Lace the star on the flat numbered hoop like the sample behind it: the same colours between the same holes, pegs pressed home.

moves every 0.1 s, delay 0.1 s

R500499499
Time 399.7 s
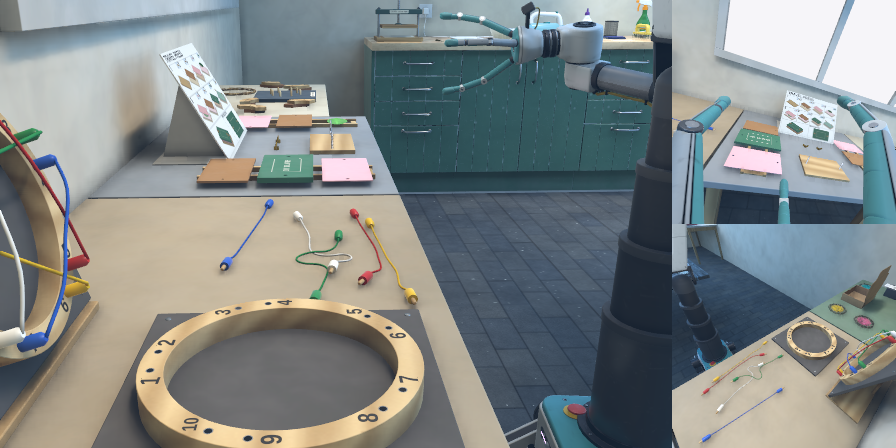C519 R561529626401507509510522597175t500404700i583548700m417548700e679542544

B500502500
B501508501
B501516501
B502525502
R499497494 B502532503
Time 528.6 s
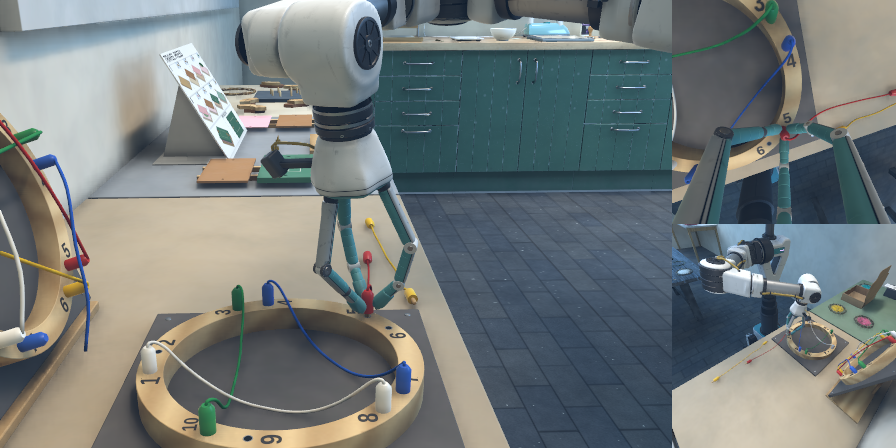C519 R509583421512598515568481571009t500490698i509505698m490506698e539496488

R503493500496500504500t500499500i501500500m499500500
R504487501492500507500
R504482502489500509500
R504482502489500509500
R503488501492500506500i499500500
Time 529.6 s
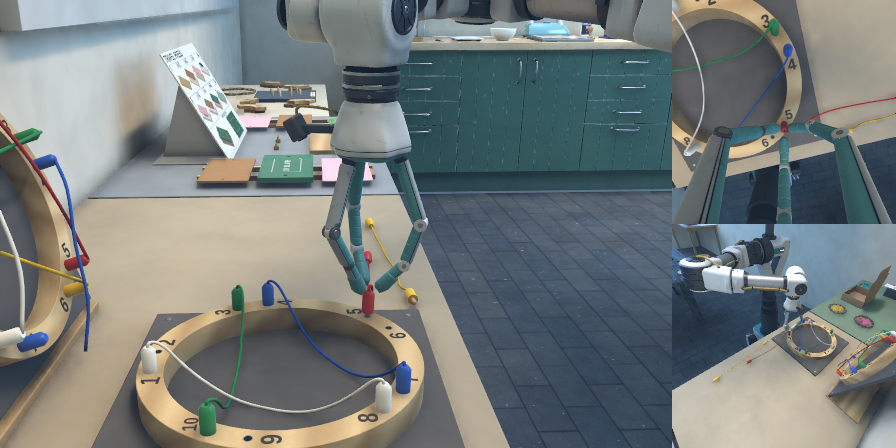C519 R509577421500600500569500573014t500487699i511507699m488507699e552497498

Rt500505500i495497500m504497500
Rt500506500i495497500m505497500
Rt500505500i495497500m505497500
Rt500505500i495497500m505497500
R501501499t500506499i494496499m506496499
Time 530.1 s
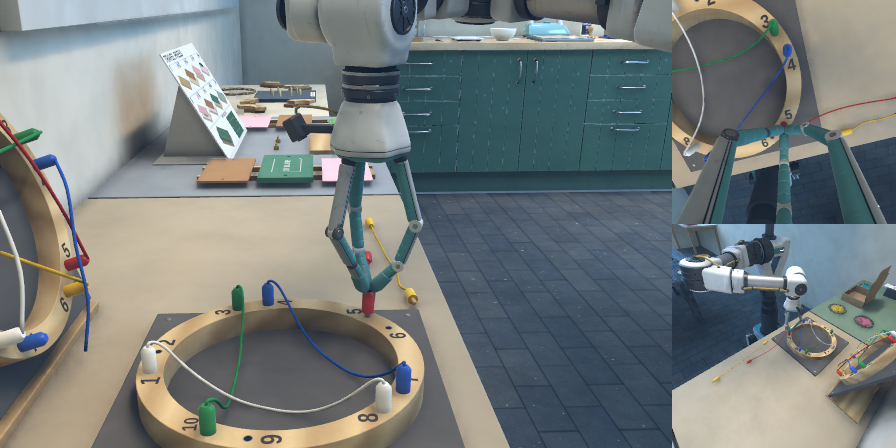C519 R509577421500600500569500573000t500494700i505503701m494504700e552497498

R501503499t500507499i494496499m507496499
R502506499t500505498i494496497m506497497
R502509500t500509496i488493494m511494495
R501510500m511493495
R501510501t500509497
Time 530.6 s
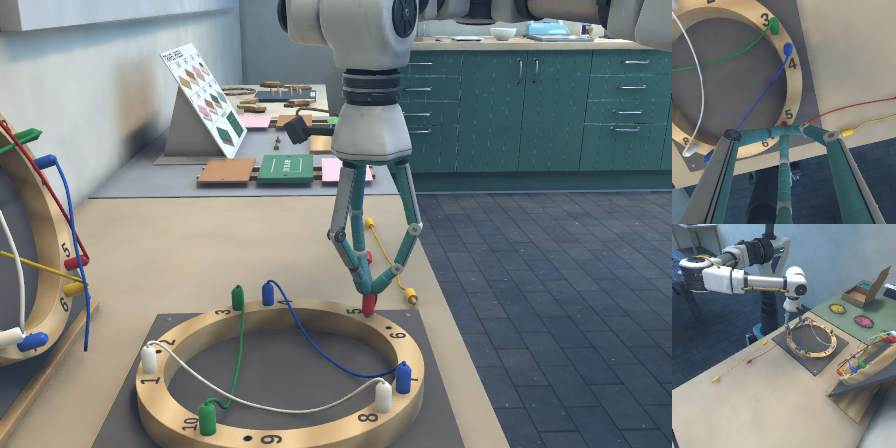C519 R509578421500600500569500573000t500495700i505503701m495504700e552497498

hold
R501506500
hold
hold
R501502499t500508498i489493496m510494497
R501499499t500507498i490493496m509494497
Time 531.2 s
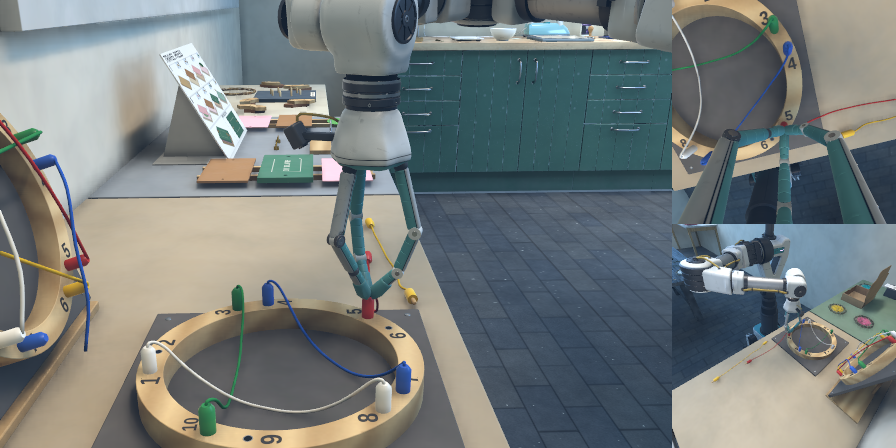C519 R509579421499600500569500573000t500496700i504503700m495504700e552498498

R501498499t500503498i494496497m505496497
Rt500495499i503501498m497501498
Rt500490500i509504499m492504499
Rt500490500i510505500m491505500
Ri507504500
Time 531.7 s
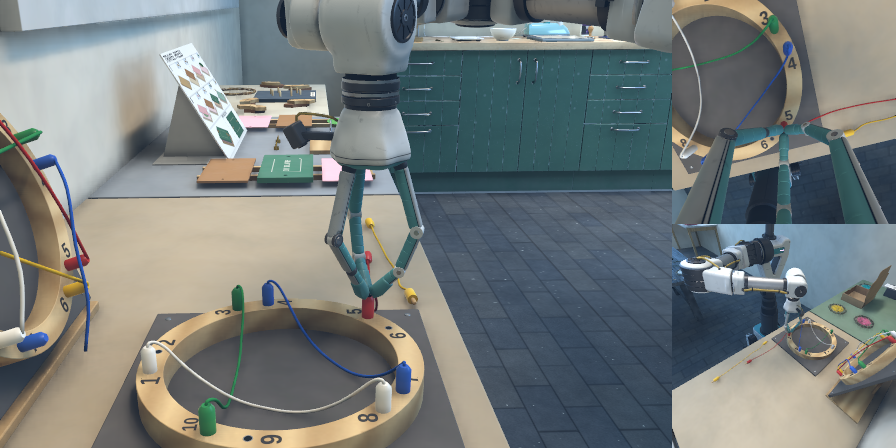C519 R509579421500600500569500573006t500490699i508504699m492505699e551498498

Ri502501500m498501500
hold
R501500499
R501504499
R501510499
R501511499
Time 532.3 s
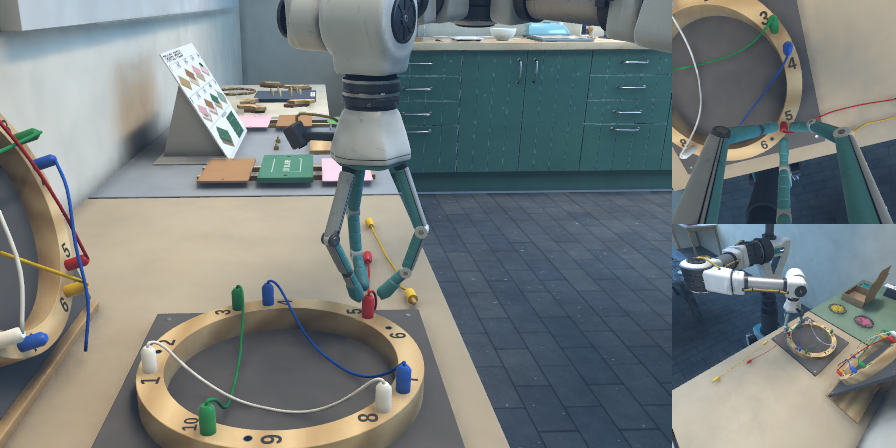C519 R509580421500600500569500573020t500484699i514508699m486508699e551498498

R501509499
hold
hold
hold
Rt500505500i496498500m504498500
hold
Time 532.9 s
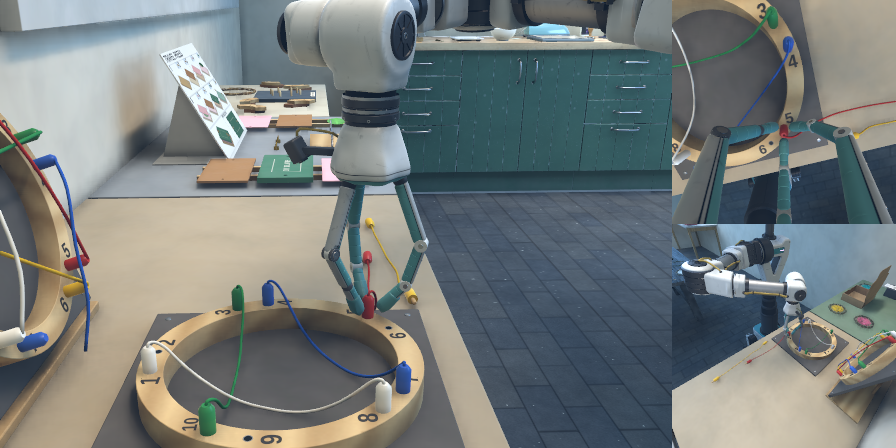C519 R509583421500600500569500573020t500484699i514508699m486508699e551499498

Rt500502499i497499499m502499499
Rt500502499i496498499m504498499
R501498499t500503499
R501495499
R501494499i496498499
hold
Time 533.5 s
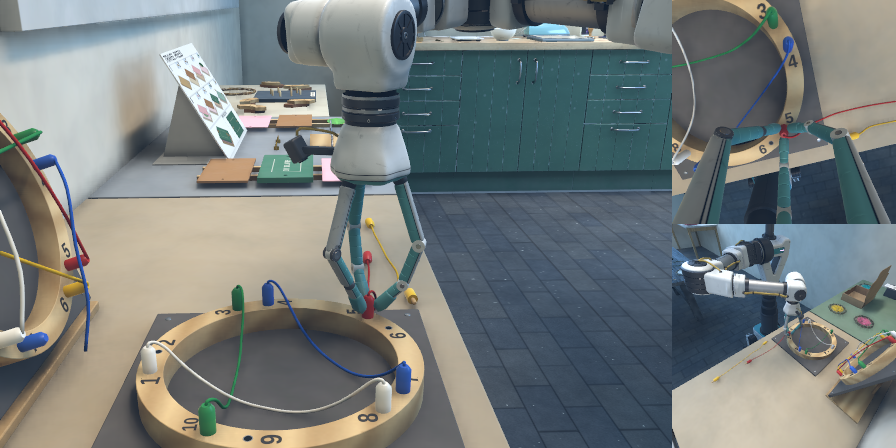C519 R509583421500600500569500573011t500488699i510506699m489506699e551499498

hold
hold
R502487500t500502500i497499499m503498499e503494501
R503475502500502501500t500501500i499500500m501499500e507490503
R508463509502511507500t500499500i501500500m499500500e518487510
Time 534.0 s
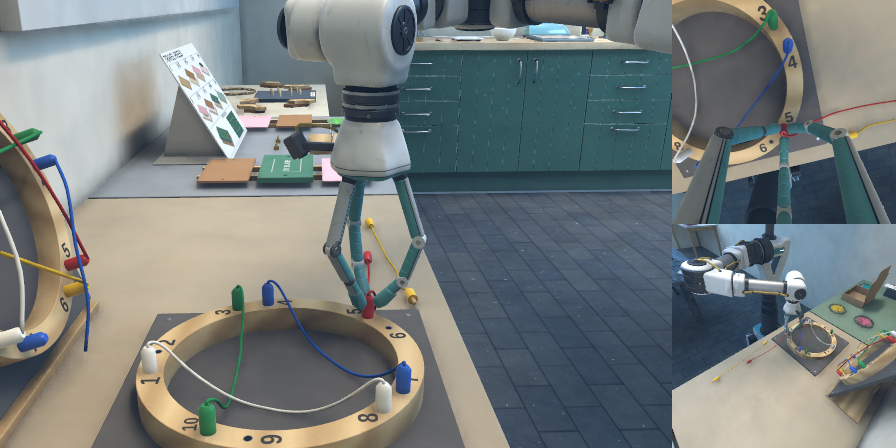C519 R509580421500600500569500573008t500489699i508505699m491505699e552497498

R514459517503522513500t500493500i507504500m494504500e529488516
R518465524503532518500m494504500e538492521
R519475529502536520500
R517485533500538521500
R516490535498539521500
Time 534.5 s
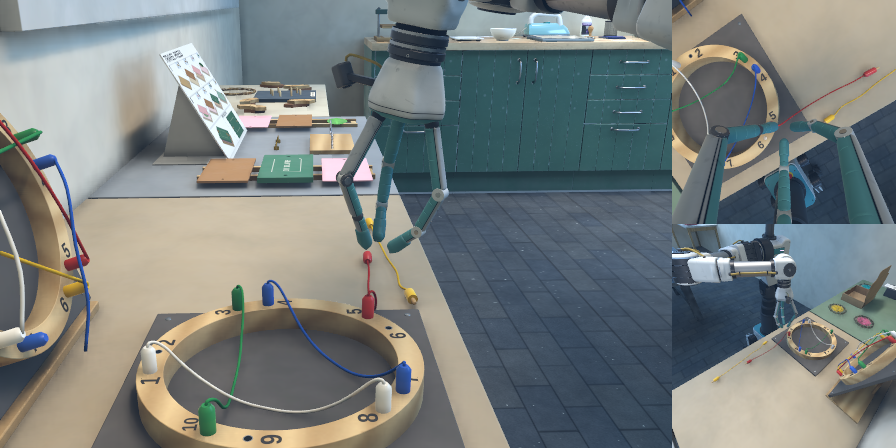C519 R513566429481598506588514546022t500483699i515509699m485509699e564494505

R514494537496540520500
R513497539495540518500
R511500540493541516500
R509503541492541513500
R506505542491542510500
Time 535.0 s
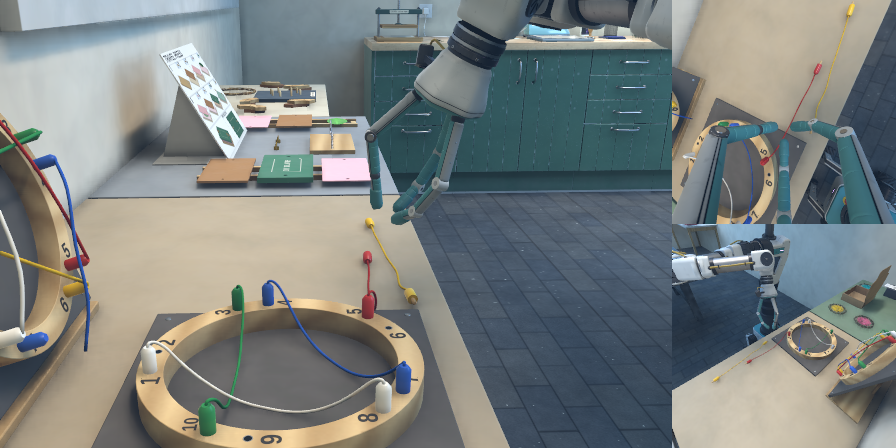C519 R518564448460590519589543486023t500482699i515509699m484509699e585500514

R503507542491542507500
R500511541491543504500
R497516539493543502500
R493521535495543499500
R489525530497543497500
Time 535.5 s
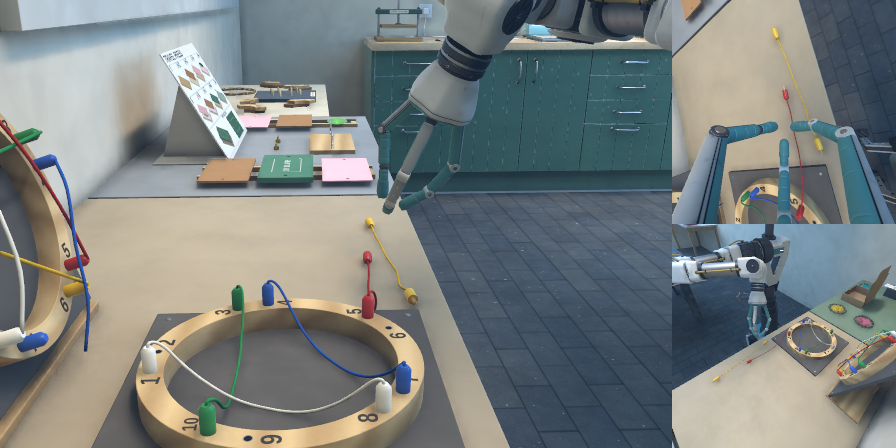C519 R519569470470590533551544426023t500482699i515509699m484509699e594505515

R487528524499542496500e464493494
R486529519501538496500e461492492
R487527514502530497500
R489524510502521498500
R493519506501512499500
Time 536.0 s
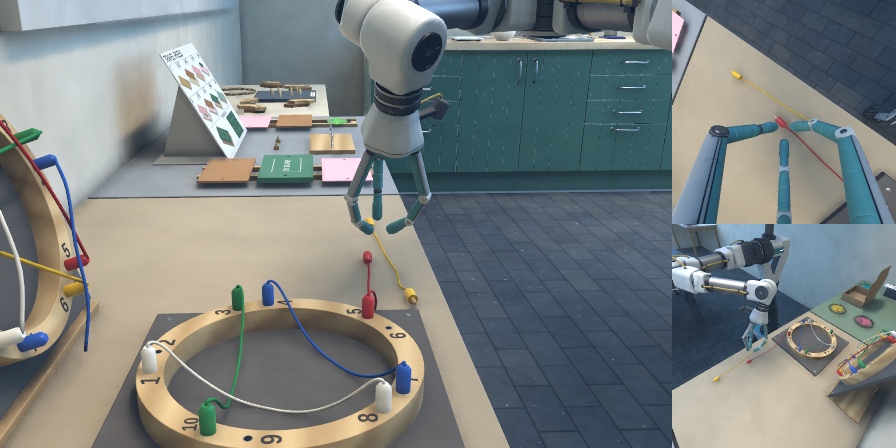C519 R515581480496591541507541409023t500482699i515509699m484509699e580502512

R496513504
R498507502
R499503500
hold
hold
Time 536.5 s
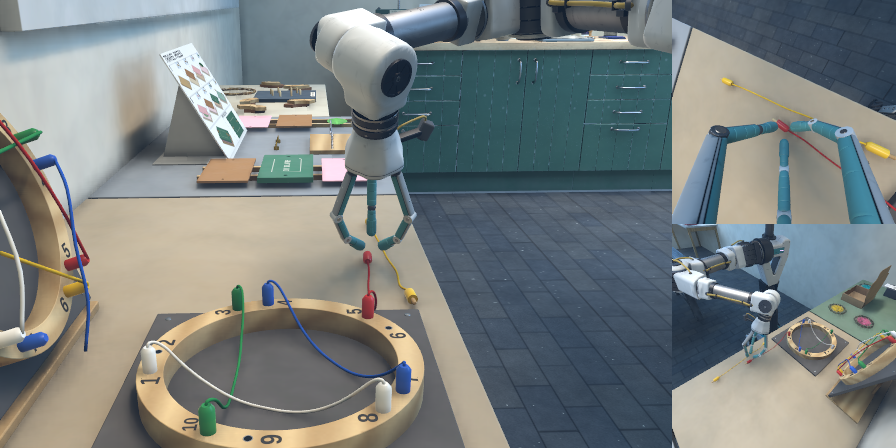C519 R513587482501591542498542409023t500483699i515509699m484509699e576503511

hold
R499507502
R498515505
R497519506
R498515505
R499510502
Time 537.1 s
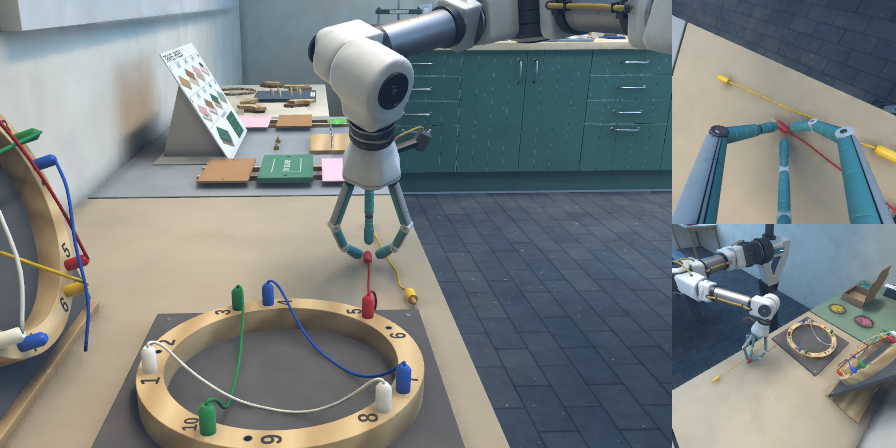C519 R512593484501591542498542409023t500483699i515509699m484509699e575504511

hold
R501501500
Rt500500501
R501500501
R501500502m500500501
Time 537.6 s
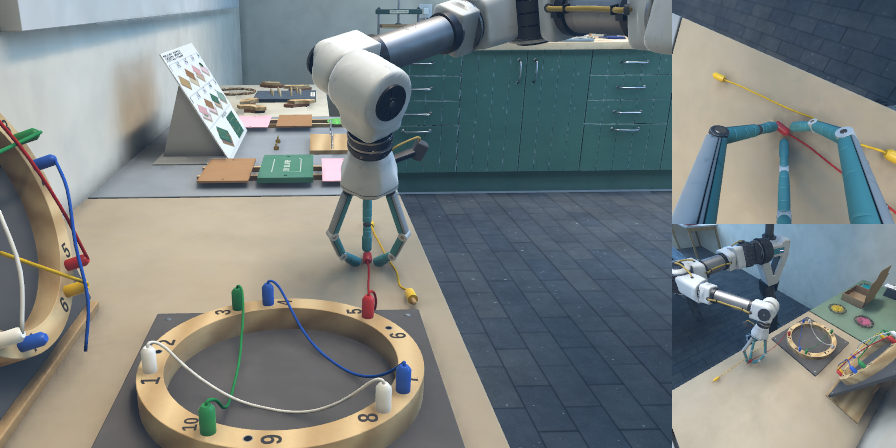C519 R512595484501591542498542409023t500482699i515509699m485509699e575505511

R501500503t500499500
R501500503
hold
R501500501
Rm498501501
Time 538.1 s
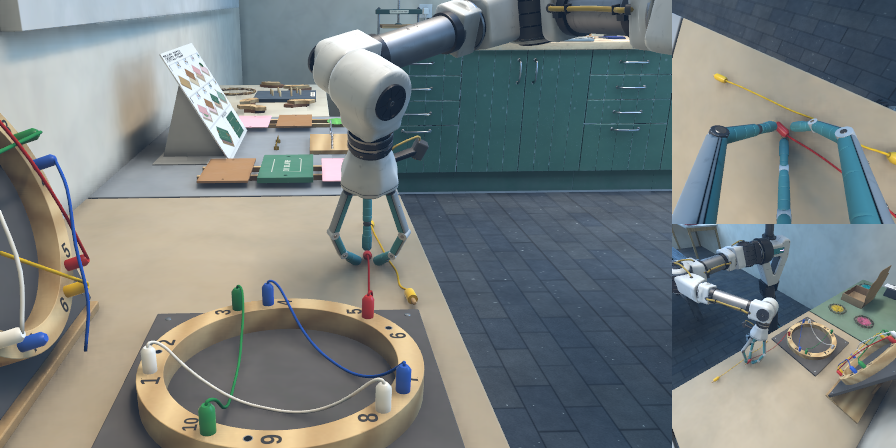C519 R512595486501591542498542409023t500481700i515509699m486508699e576505511

Ri497498501m504498500
hold
Ri496498500m504498500
Rt500503499i498499499m502499499
Rt500504499i498499499m502499499
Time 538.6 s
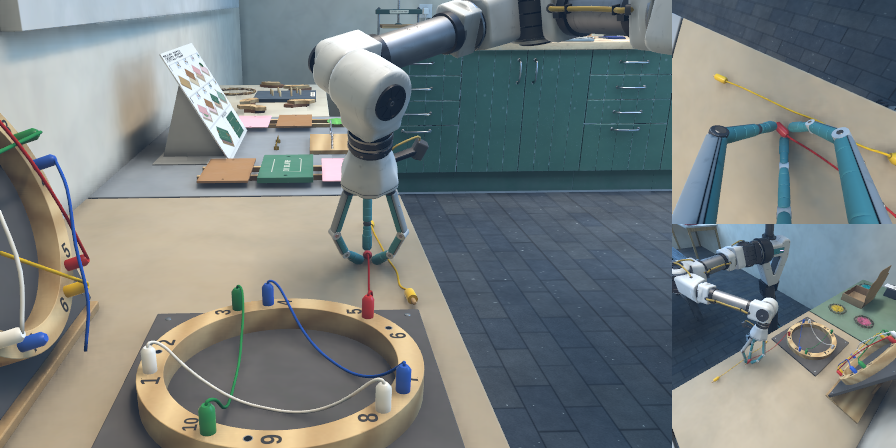C519 R512595486501591542498542409017t500482699i512507699m489506699e576505511

hold
R501497499
R501493499i498499499
R501488499
R501482499i497498499m503498499
R501481499t500502499
